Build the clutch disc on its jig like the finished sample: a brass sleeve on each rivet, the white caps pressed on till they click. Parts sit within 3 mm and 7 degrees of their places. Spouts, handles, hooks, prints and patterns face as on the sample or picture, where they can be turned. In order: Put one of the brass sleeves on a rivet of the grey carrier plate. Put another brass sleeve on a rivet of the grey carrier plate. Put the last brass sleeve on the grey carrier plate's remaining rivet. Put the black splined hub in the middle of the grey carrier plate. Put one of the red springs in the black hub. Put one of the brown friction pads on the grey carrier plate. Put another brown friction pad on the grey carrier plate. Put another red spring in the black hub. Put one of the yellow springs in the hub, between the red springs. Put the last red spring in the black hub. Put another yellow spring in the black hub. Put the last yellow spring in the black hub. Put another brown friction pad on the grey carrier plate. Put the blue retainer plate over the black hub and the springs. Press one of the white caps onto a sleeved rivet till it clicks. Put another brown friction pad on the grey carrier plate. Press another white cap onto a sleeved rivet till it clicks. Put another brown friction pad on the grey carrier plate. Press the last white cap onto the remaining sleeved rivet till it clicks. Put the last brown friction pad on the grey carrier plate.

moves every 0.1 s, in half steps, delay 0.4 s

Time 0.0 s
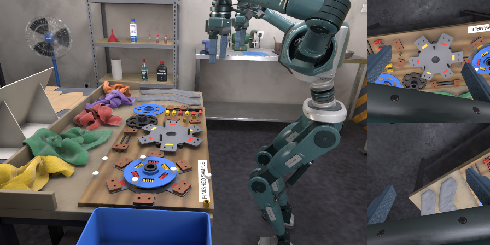C524 R569537566499600500461500408110e602496632 L531537466500600500462500408110e595500431

hold
B500501500
B501503502
B502507504
B503510505
B504514507
B505517509
B506520510
B507522511
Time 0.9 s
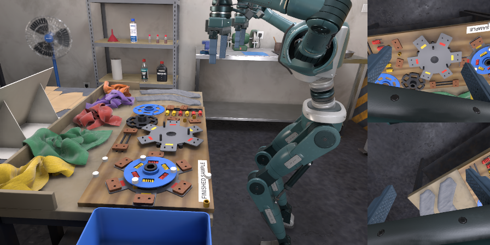C524 R567537564499600500462499408110e600496630 L530537464499600500462500407110e594500428

B507525513
B508528514
B509530515
B509531516
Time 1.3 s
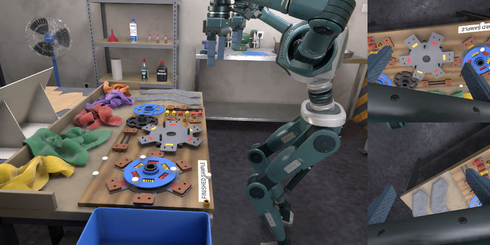C524 R562537555499600500464499407110e592496621 L527537454499600500465500406110e592500419

B509533518
B510535519
B511536519
B511538519
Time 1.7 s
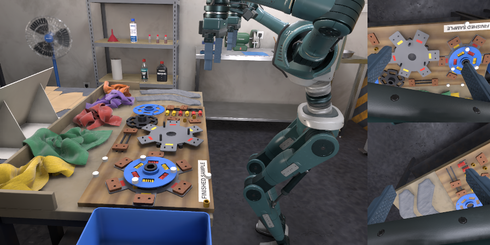C524 R553537541499600500469500405110e580496607 L523537438499600500469500405110e590500406

B511538519
B511538519
B511538519
B511538520
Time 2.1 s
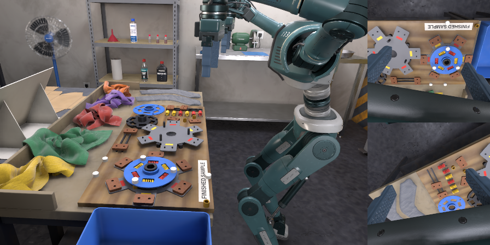C524 R543537522499600500474500403110e566496590 L520537417499600500475500403110e588500389

B510537520
B510537519
B510536518
B510534517
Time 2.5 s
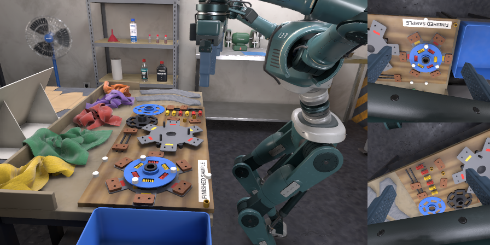C524 R534537501500600500480500402110e552496570 L517537395499600500481500402110e586500371

B509532516
B509530516
B508527515
B507525513
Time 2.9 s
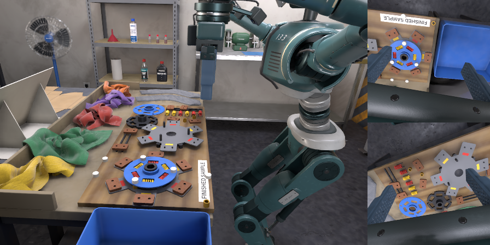C524 R526537481500600500486500401110e541496551 L515537374499600500487500401110e586500355

B507523511
B506520510
B505517509
B504514508
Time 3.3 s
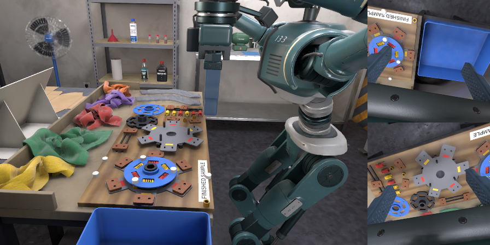C524 R521537464500600500491500400110e532496535 L515537357499600500491500400110e587500341

B503511506
B503508504
B502504502
hold
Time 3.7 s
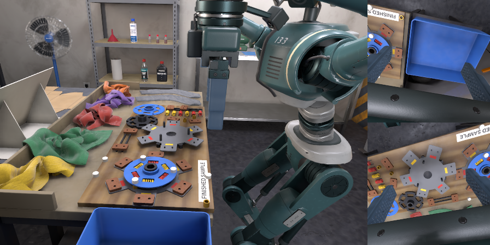C524 R518537452500600500494500400110e527496525 L515537345499600500495500400110e588500333

hold
hold
hold
hold
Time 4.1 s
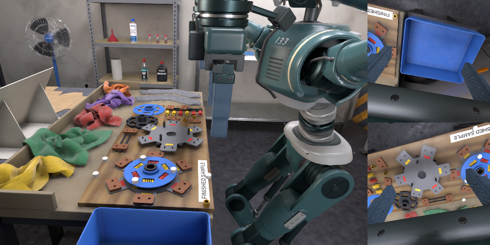C524 R517537449500600500495500400110e526496523 L515537342499600500495500400110e588500331

hold
L502504498500498500500
L504508496502496500500
L506514494502494500500
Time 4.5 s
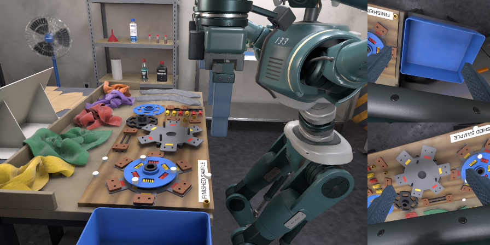C524 R517537449500600500495500400110e526496523 L515537342499600500495500400110e588500331

L508518492502492500500e510512496
L510522492504492500500e512512496
L510528492504490500500e514522492
L510534492504488500500e512524492
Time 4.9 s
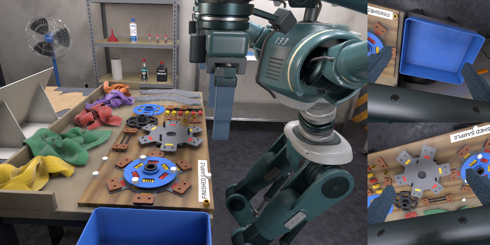C524 R517537449500600500495500400110e526496523 L516539341499600501498501400110e589502330

L510538496506488500500e512528492
L508542500506490498500e508534490
L506546504506490498500e504538490
L502550510506490498500e504540490
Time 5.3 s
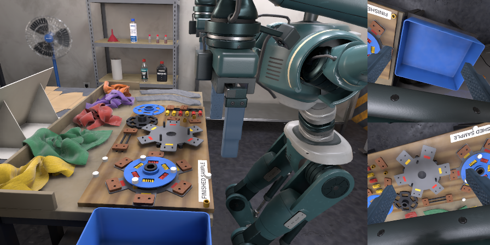C524 R517537449500600500495500400110e526496523 L518545339499600504506504400110e591507329

L500550518506490498500e500538492
L497550524506492498500e498540492
L493550528506494498500e492542492
L489548536506496498500e484536494
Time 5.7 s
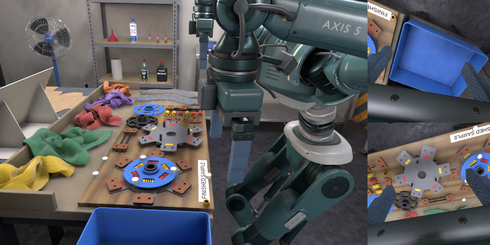C524 R517537449500600500495500400110e526496523 L520555340500600509515509401110e593515326

L489544540504498498500e480536495
L487540544502500498500e476532497
L485536546502502500500e474522497
L485534548500502500500e472518499
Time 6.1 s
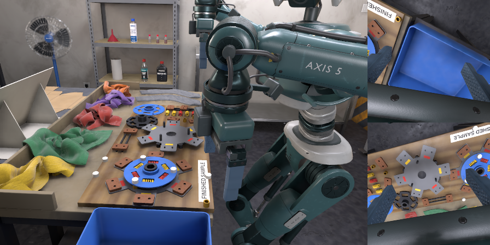C524 R517537449500600500495500400110e526496523 L518567346501599514520514403110e591523325

L485526546498504500500e468516501
L487522546496504500500e466512503
L489520544496504500500e468508503
Re500498500 L489516538494504500500e470500505
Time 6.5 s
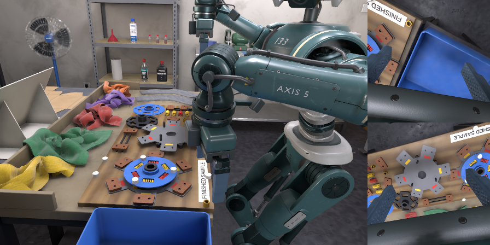C524 R517537449500600500495500400110e526496523 L515575357502599515519514403110e585529325

Re502500500 L491512532494504500500e472496505
L491508532492504502500e470494507
Re500502500 L493508530490504502500e472486505
L495506522492504502500e480484506
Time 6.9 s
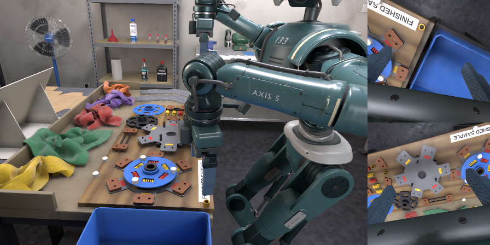C524 R517537449500600500495500400110e526496523 L513580366503599512516511402110e578531325

L496504516494502502500e486488504
L498504512494502502500e486490504
L498502508494502502500e490490504
L498500506494502500500
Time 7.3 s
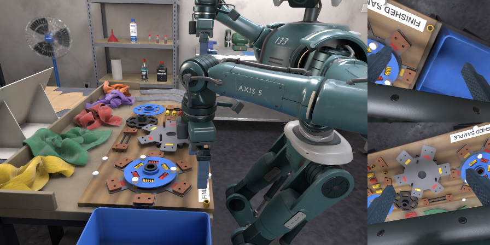C524 R517537449500600500495500400110e526496523 L511581372501600505513505401110e572529327

L500500504496500500500
L500500502
L500500502
hold
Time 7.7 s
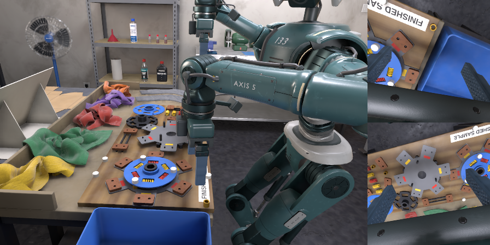C524 R517537449500600500495500400110e526496523 L511582374500600501512501401110e569526327

hold
hold
R498514510500500500460 L502500498500500500460
R495532522500502500460 L504500498500500500460
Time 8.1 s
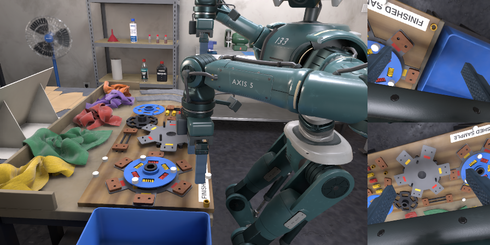C524 R517537449500600500495500400110e526496523 L511582375500600500512500401110e569526328

R489556544500504500460 L508500500500500500460
R488576562500506500460 L514500500500500502460
R486586570500506500460 L516500500500500502460
R484586572500506500460 L516504500500500500460
R484586572500508500460 L514524500500500500460
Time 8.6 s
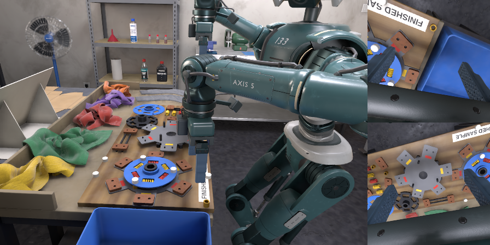C524 R516542453499600500494500400096e525500529 L511582374500600500512500401091e570527327

R484586572500508498462e514544566 L516550500500500500460
R484584572500506498500e520540566 L516580500
R484584574500506500500 L514596500
R484586574502506500500 L510580500
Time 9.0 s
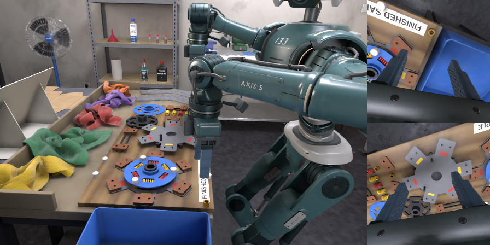C524 R513561469499600499489499401060e526511545 L515583374499600500512500401055e573528326

R484586572502508500500 L506552500
R486584570500508500500 L504524500
R486580566500506500500 L502506500
R489562550500504502500
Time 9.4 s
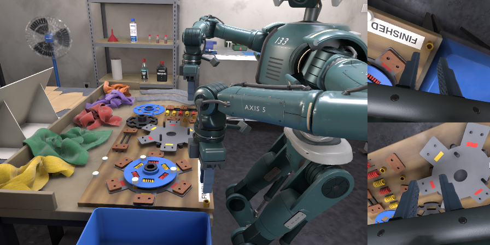C524 R509581485500600499483499401026e531521559 L518601374500600500512500401020e573531326

R495540528
R498518510
hold
hold
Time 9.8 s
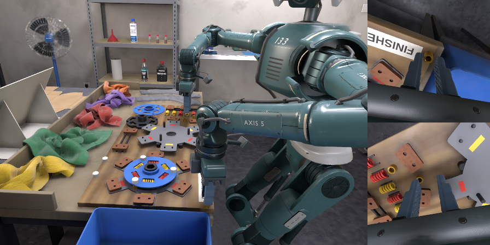C524 R506599500500600500478500402026e537530568 L519605374499600500512500401020e573531326

R494504504
R492508506
R494512504500502500500
R498514500 L500502500
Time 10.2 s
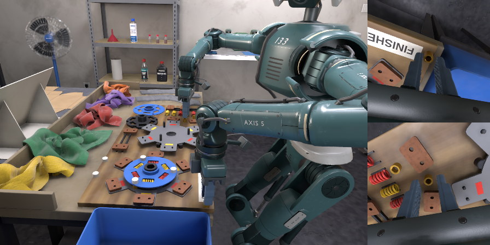C524 R505603503499600500478500402026e538531569 L518605374499600500512500401020e573531326

R500518498 L500510500502498500500
R500520500 L500518500
R500516500 L500518500
R500510500e498498498 L500512500
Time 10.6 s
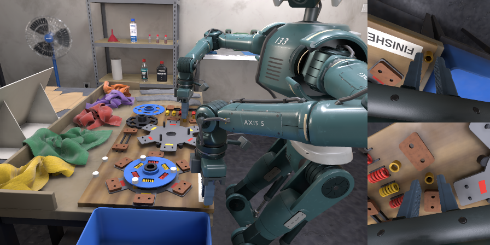C524 R504605504499600500477500403026e537532569 L518605374499600500512500401020e573531326

L500506500
hold
hold
R500500500500500500474 L500500500500500500480
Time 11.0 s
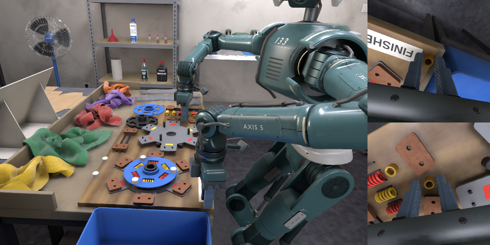C524 R504609503499600500477500403026e537533568 L518609374499600501513501401020e572532326

hold
hold
hold
hold
